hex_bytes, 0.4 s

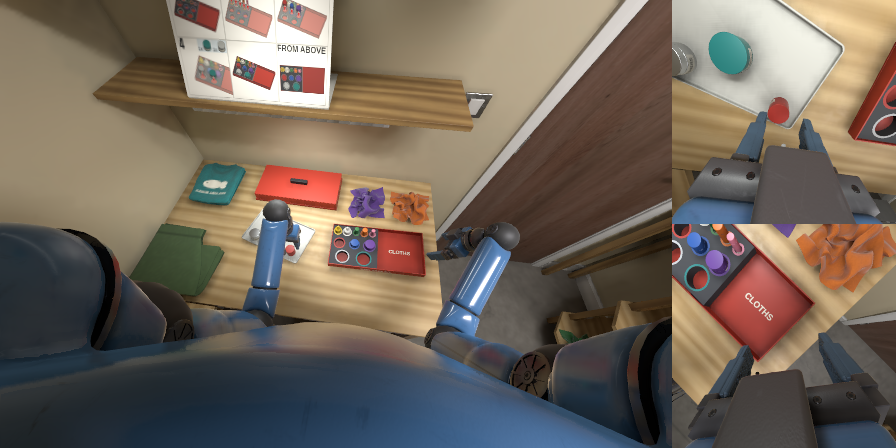R 368 728 335, -31 91 29, 68 0 73, 94. L -174 777 365, 0 100 0, 99 0 -14, 48. Base. Camera 856, 0 86 51, 100 0 0

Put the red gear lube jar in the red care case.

8008008008008008000007E87A885B80080080075B800800800
